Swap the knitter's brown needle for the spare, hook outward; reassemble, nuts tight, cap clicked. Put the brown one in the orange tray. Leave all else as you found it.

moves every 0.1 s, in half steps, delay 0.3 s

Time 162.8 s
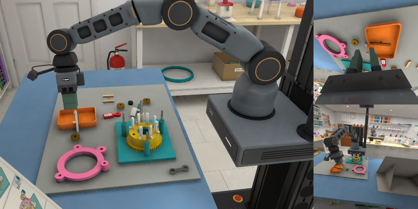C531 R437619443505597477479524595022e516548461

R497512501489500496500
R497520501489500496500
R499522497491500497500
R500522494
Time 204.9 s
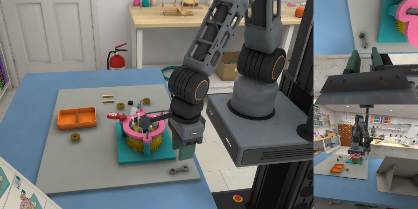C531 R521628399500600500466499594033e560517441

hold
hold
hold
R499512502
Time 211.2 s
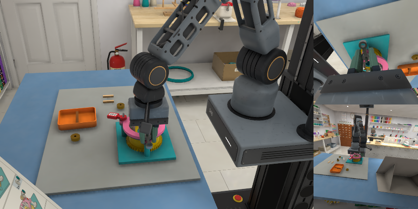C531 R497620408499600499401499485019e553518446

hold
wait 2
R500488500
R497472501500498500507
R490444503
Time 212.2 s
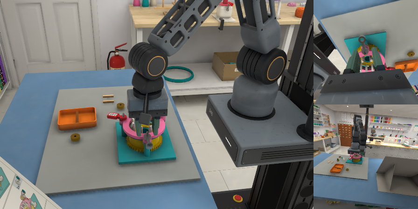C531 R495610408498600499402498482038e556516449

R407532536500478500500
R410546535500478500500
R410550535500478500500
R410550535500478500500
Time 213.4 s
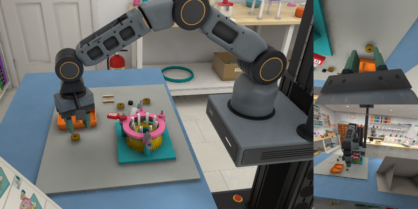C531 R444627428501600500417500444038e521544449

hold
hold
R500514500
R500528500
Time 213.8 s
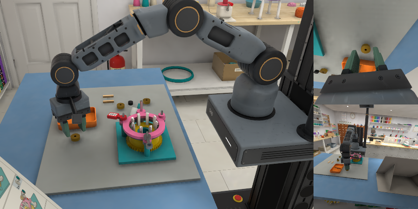C531 R442630429500600500418500442038e518549449

R500532500
R500526500
R500516500
hold
hold
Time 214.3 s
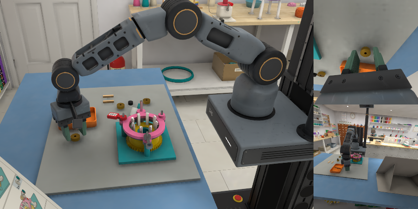C531 R442635428500600500418500442038e516551449

R500500500500500500462
hold
hold
hold
hold
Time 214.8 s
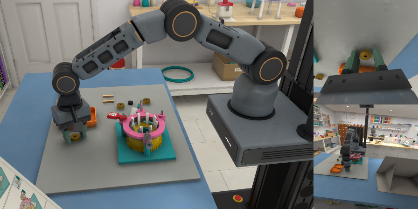C531 R442637428500600500418500442038e516552449

hold
hold
hold
R500494500
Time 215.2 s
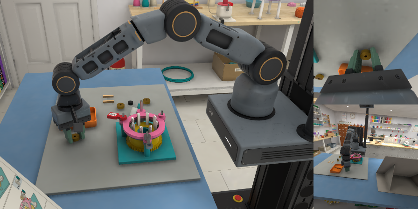C531 R442637428500600500418500442026e516552449

R505486498500498500500
R524468491499484502500
R548452485500468500500
R567444476500454500500
R579448472500446500500
R584452470501440498500
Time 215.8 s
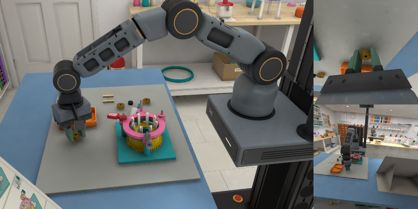C531 R445632427499600500423499436026e520545448

R586454470501440498500
R586456470501440498500
R586458470499440497500
R588458471499440497500
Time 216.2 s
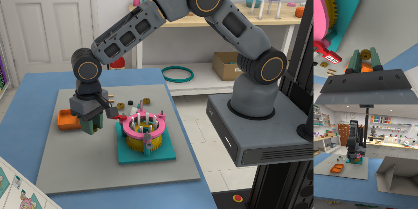C531 R461622422499600500453500412026e533530447

R588460471501440498500
R587464468500440500500
R584474470501442498500
R567498478501452498500
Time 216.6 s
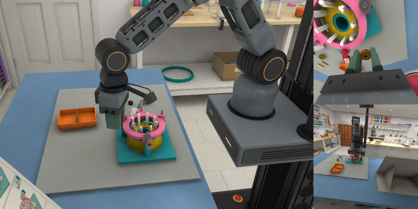C531 R480613416499600500494500400026e548520448

R543518485501468498500
R520522492500484500500
R508514496
hold
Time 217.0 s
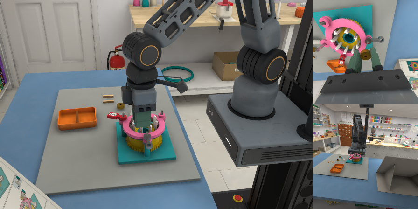C531 R494609411499600500528500404026e556516449

hold
hold
R500502500
R500506500499500497500
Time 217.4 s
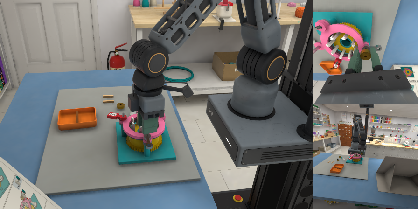C531 R497613409499600500535500406026e556516448

R500510500
R500512500
R500512500
R500512500
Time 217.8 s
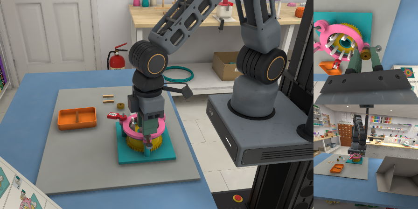C531 R497614409500600499535499406026e555517448

R500508500
R500504500
R500502500
hold
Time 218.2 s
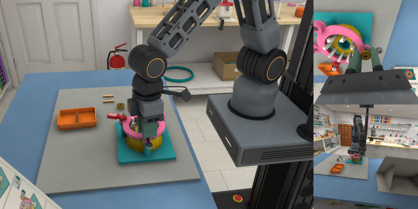C531 R497616409500600499535499406026e554517448

hold
R500502500500550500500
R500502500502600501500
R500500500502624501500
R500500500502624501500
R500500500502624501500
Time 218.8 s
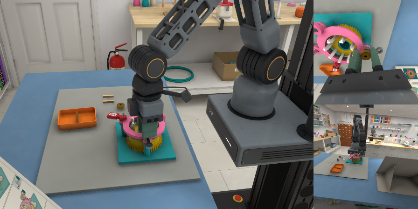C531 R497616409500600499513499401026e554517448

R500500500502624501500
R500500500500626500500
R500500500500626500500
R500500500500624500500
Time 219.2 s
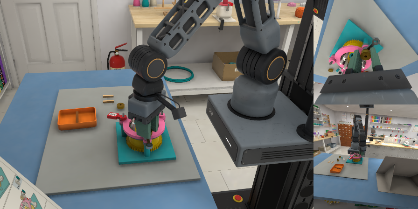C531 R497616409500600500431500428026e554517448

R500500500500624500500
R500500500500626500500
R500500500502624501500
R500500500502624501500
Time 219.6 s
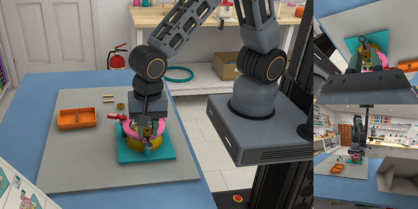C531 R497616409500600499400500509026e554517448

R500500500502624501500
R500500500502626501500
R500500500502624501500
R500500500502624501500
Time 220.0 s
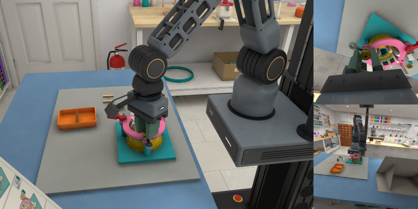C531 R497616409500600500445500584026e554517448

R500500500502624501500
R499500502502624501500
R499500502502624501500
R499500502502626501500
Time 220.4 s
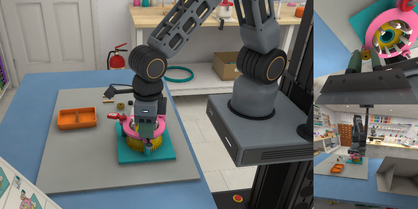C531 R497616409500600499531500595026e554517448

R500500500502626501500
R500500500502624501500
R500500500502624501500
R500500500500624500500
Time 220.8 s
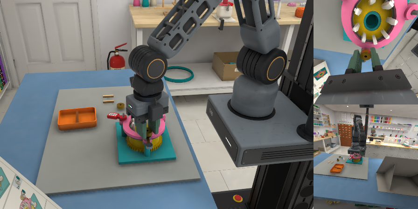C531 R497616409500600500589500545026e554517448

R500502500499618502510
R500502500499576502507
R499500502500530500500
hold
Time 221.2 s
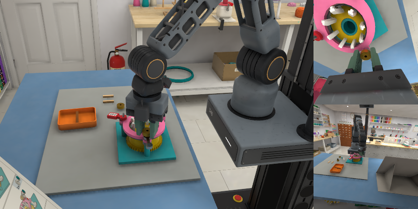C531 R497616409501600500586499449026e554517447

hold
R500500500
R501500498500490500500
R500500500500450500500
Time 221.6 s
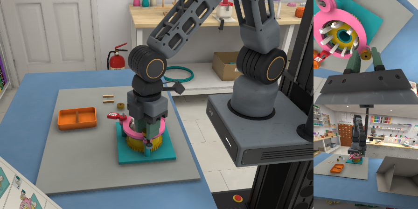C531 R497616410500600500571499430036e554517448

R500500500500404500500
R500500500500380500500
R500500500498376499500
R500500500498376499500
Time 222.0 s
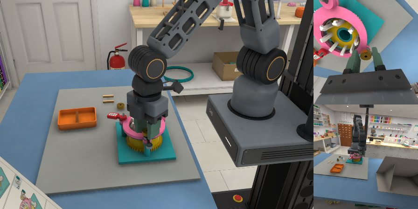C531 R497616410500600500586500449033e554517447

R500500500498376499500
R500500500500376500500
R500500500500376500500
R500500500500376500500
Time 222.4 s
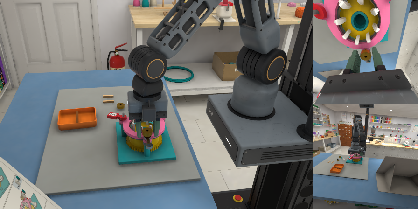C531 R497616410500600500597500524033e554517447

R500500500499376497500
R500500500499376497500
R499500502500374500500
R500498500500374500500
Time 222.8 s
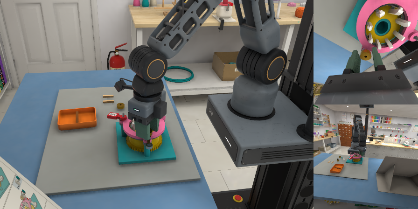C531 R497616409500600500531500595033e554517447

R500498500500376500500
R500500500498376499500
R500500500498376499500
R500500500500376500500
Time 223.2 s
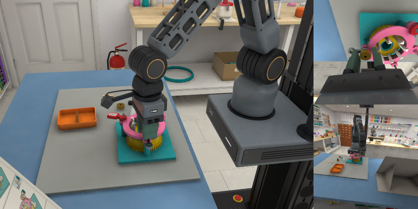C531 R497616409500600500445500583033e554517447

R500500500500376500500
R500500500500376500500
R500500500500376500500
R500500500500376500500
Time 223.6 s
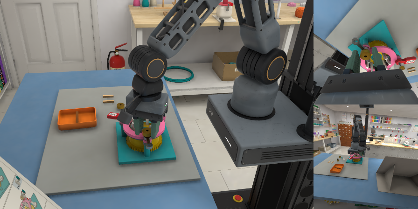C531 R497616409500600500400500509033e554517447

R500500500499382497467
R499498502499424497500
hold
R500500500
